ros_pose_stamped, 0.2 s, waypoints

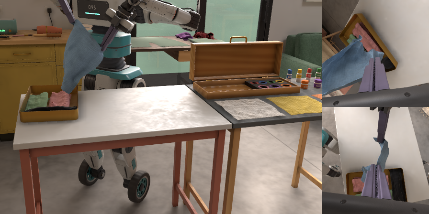R 452 123 401, -19 36 -91, 89 45 -1, 2. L 400 249 282, 27 -45 -85, -11 87 -49, 2. Base. Camera 1747 1252 618, -83 -43 -35, -47 88 3
right_pose: {position: {x: 0.4522, y: 0.1232, z: 0.4010}, orientation: {x: -0.514, y: -0.831, z: -0.107, w: 0.182}}
right_gripper: {position: 0.0017}
left_pose: {position: {x: 0.4005, y: 0.2488, z: 0.2825}, orientation: {x: -0.086, y: 0.959, z: -0.245, w: 0.118}}
left_gripper: {position: 0.0019}
base: {forward: 0.0000, left: 0.0000, turn_left: 0.000}

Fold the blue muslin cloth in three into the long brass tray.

right_pose: {position: {x: 0.4475, y: 0.1320, z: 0.4050}, orientation: {x: -0.526, y: -0.835, z: -0.085, w: 0.141}}
right_gripper: {position: 0.0000}
left_pose: {position: {x: 0.4075, y: 0.2356, z: 0.2625}, orientation: {x: 0.031, y: 0.960, z: -0.235, w: 0.150}}
left_gripper: {position: 0.0010}
